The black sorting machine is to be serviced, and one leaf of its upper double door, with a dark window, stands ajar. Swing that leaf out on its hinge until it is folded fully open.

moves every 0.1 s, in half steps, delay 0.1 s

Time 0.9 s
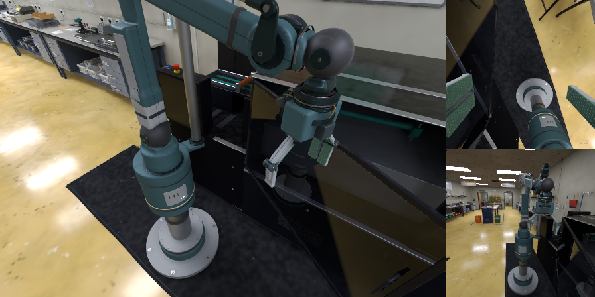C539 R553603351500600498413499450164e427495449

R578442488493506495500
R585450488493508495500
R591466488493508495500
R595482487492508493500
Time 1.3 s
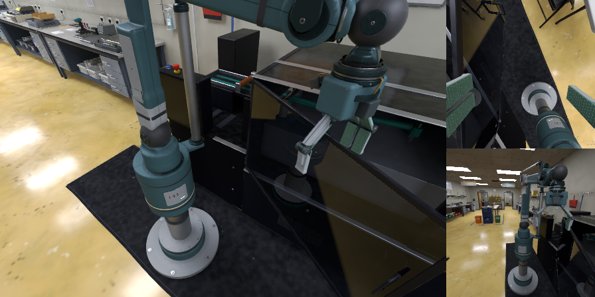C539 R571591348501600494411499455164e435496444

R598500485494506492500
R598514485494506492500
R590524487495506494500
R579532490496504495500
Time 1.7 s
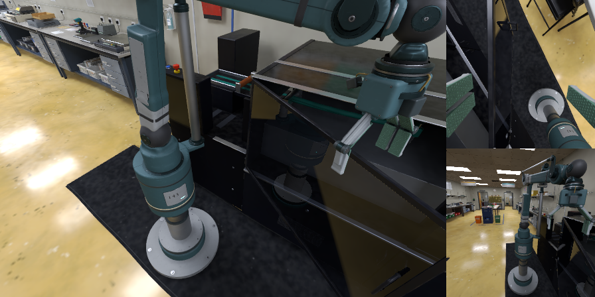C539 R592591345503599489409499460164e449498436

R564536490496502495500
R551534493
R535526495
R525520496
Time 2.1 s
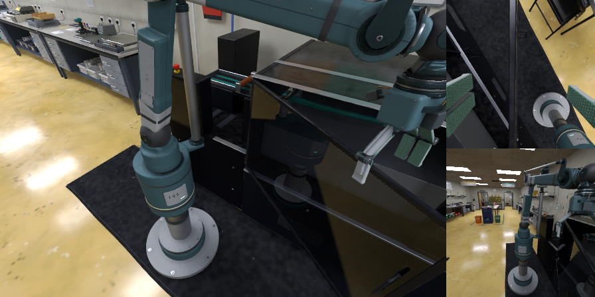C539 R605598343504599487408499461164e461501431

R512510498
R504504499
hold
hold
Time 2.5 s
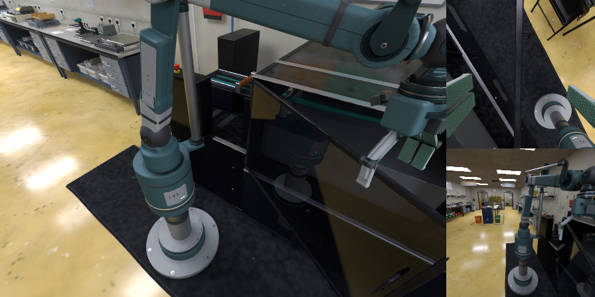C539 R607600343505599487408500461164e464502429

R500502500500500500460
R503510500500500500460
R506518501500500500460
R507524502
R504528502
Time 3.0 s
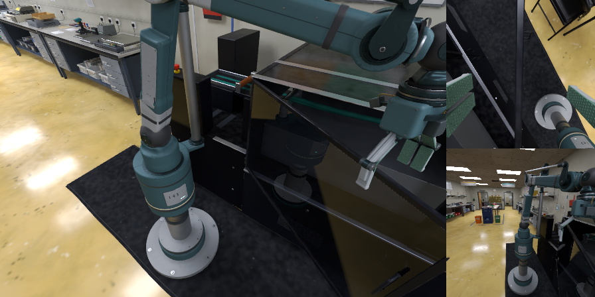C539 R608603343505599487408500461164e464502429

R504526502500500500460
R501518502500500500460
R501512502500500500460
R500508500500500500460
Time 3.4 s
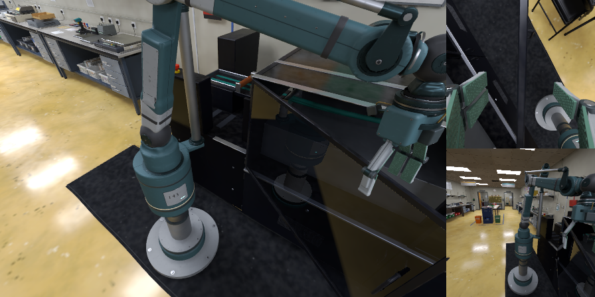C539 R609608343505599487408500461123e466502429

R500504500500500500460
R500500500500500500460
R500500500502500499460
R500500500500500500460
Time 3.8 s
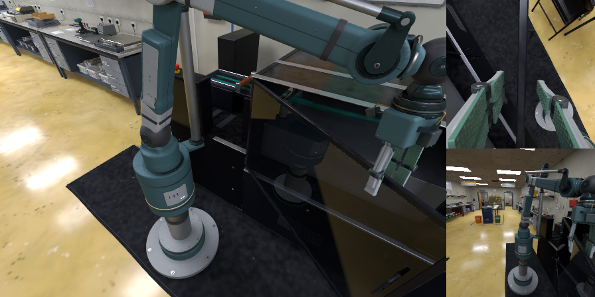C539 R609609343505599487408500461055e466502429

R500500500500500500465
R501500502
R496500498
R482500494500504500500
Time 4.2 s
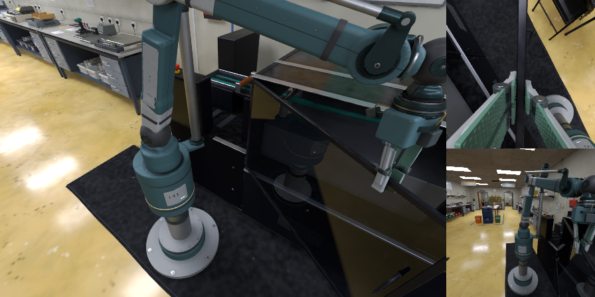C539 R609609343505599487408500461012e466502428

R463500486500506500500
R444500478500510500500
R430500474500512500500
R413500472500516500500
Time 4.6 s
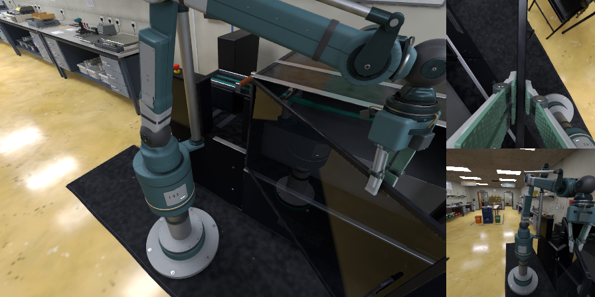C539 R601609340505599487406500465012e461501430

R401500470500518500500
R396500473500518500500
R396500476500518500500
R394500480498518501500
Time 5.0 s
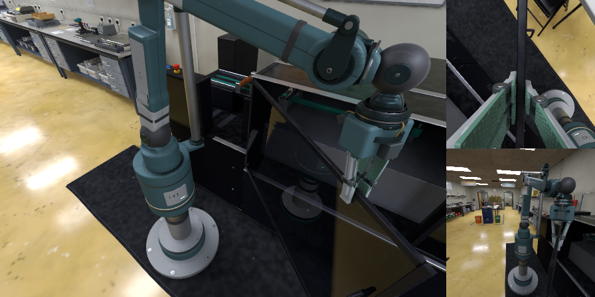C539 R581609334504599487403501477012e449498434

R394500483498518501500
R393500489498518501500
R393500491500518503500
R393500494500518503500
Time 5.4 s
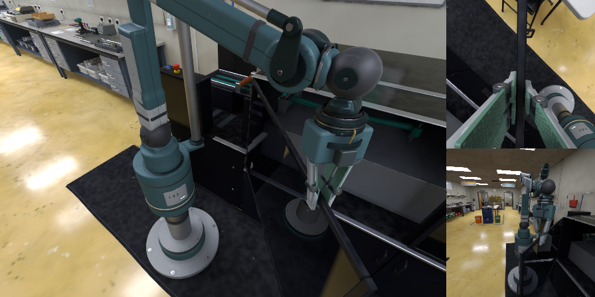C539 R557609330502599486400501491012e436496441

R391500498500518503500
R392500503500518503500
R393500507500518503500
R392500510500518503500
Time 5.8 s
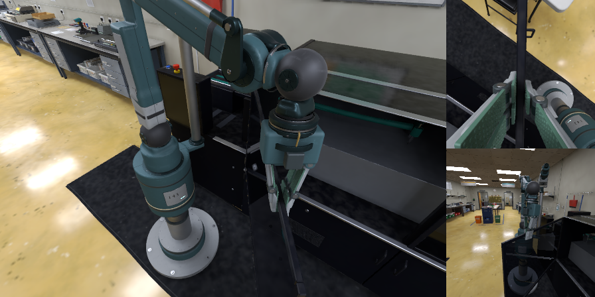C539 R534609329501599486400501504012e425495451

R392500513500518503500
R393500517500518503500
R395500520500518503500
R396500524500518503500
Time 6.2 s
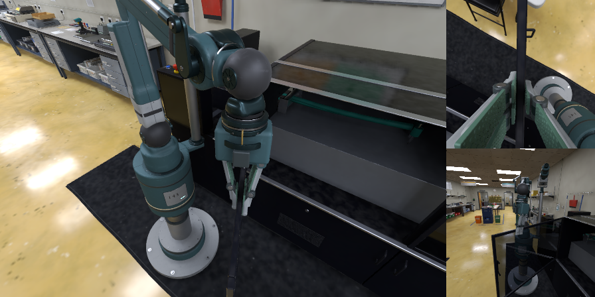C539 R510609331499599487402502518012e414496465

R396500527500518503500
R397500532501518504500
R397500534499518506500
R398500539499518506500
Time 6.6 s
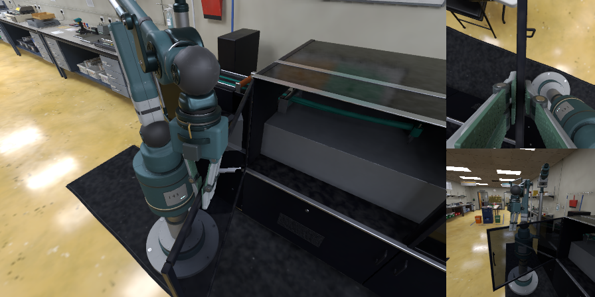C539 R487609336498599487405502531012e407500481

R400500542501518504500
R403500545501518504500
R404500549501518504500
R403500552501518504500
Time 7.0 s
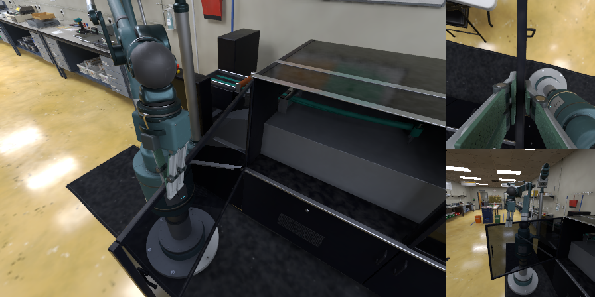C539 R465609345496599487410502543012e404505500

R407500554501518504500
R408500558501518504500
R411500562501518504500
R413500565502518506500
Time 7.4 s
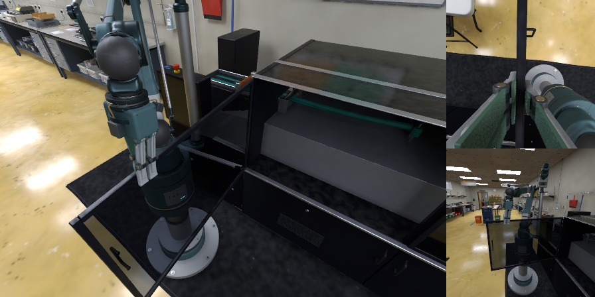C539 R444609356495599488417502555012e407514521

R415500566502518506500
R422500566502516506500
R429500562502516506500
R442500555502514506500
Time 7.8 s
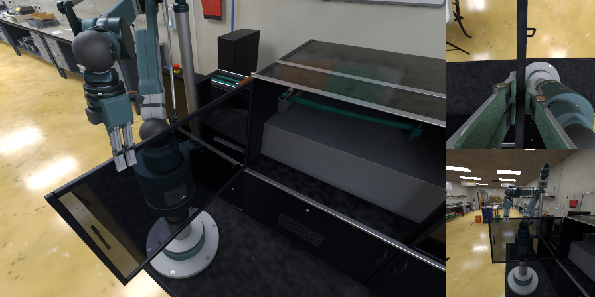C539 R425609370494599489424502565012e420525540

R451500550502512506500
R461500541502510506500
R471500534502508506500
R480500524
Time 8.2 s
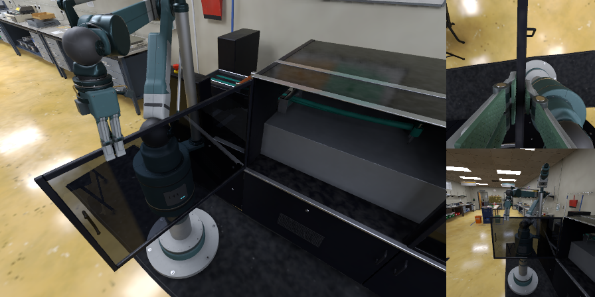C539 R414609381493599490430502572012e435534550

R488500517501504504500
R495500509
hold
hold
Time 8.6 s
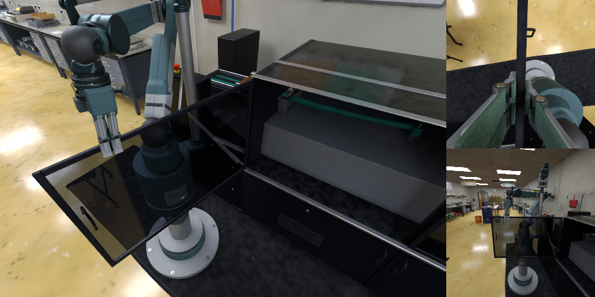C539 R411609383492599490432501573012e439536552

R499500506501502504540
R501500502501500504540
R501500502500500503540
R501500502501500502540
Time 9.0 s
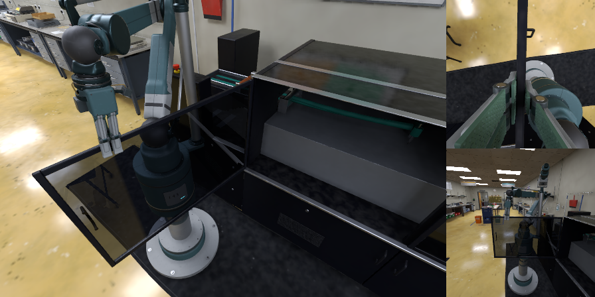C539 R411609383491599490432501573012e437536551

R501498502501500502540
R500494500498500501540
R501478502498500501540
R500458500500500500540
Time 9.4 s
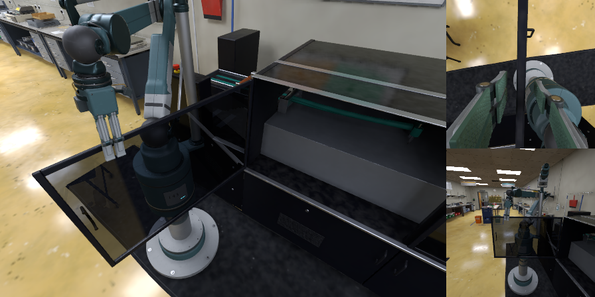C539 R412609384490599491432500573052e437536552

R499430498500500500540
R500410500500500500540
R500404500500500500534
R500406500
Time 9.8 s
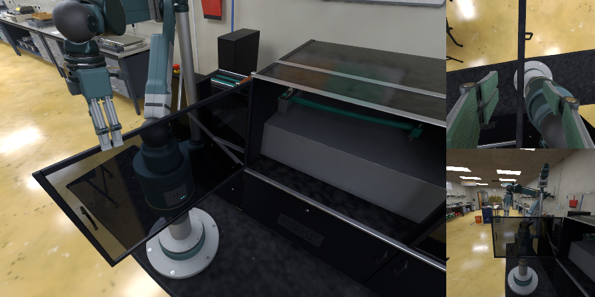C539 R412594384490599490432500573093e436535551

R500424500
R499446498
R499472498
hold
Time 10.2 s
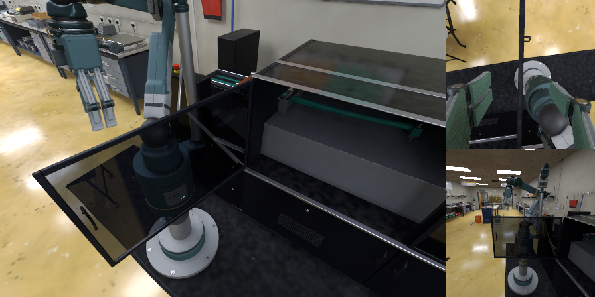C539 R412577384490599490432500573111e436533549

hold
hold
hold
hold
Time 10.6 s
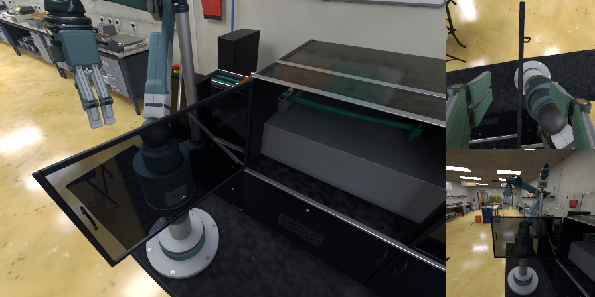C539 R412576384490599490432500573111e436533548

hold
hold
hold
hold
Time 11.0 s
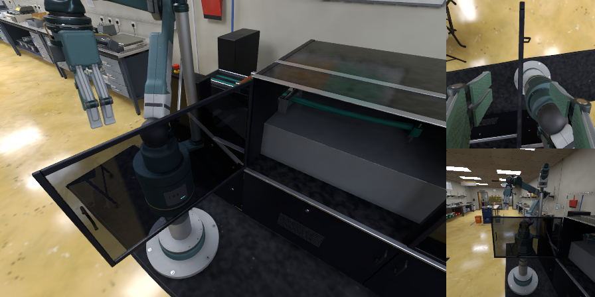C539 R412576384490599490432500573111e436533548

hold
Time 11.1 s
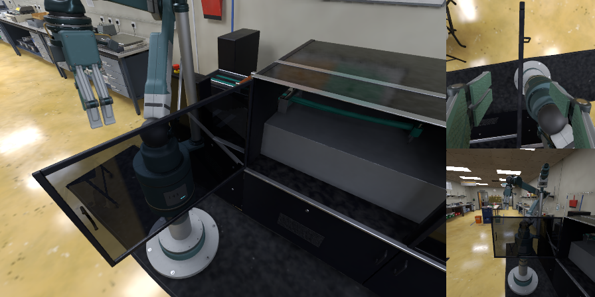C539 R412576384490599490432500573111e436533548

hold
hold
hold
hold
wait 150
done
